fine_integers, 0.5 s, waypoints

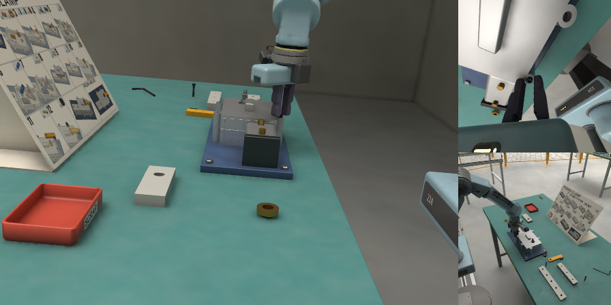R 484 -90 90, 0 -1 -100, -77 -64 0, 16. Base. Camera 571 902 317, 1 -95 -31, -100 -4 8
48429,-8989,8960,28405,-13249,99,1558,0,0,0

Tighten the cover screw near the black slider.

48689,-8824,8948,28734,-12637,48,0,0,20,0
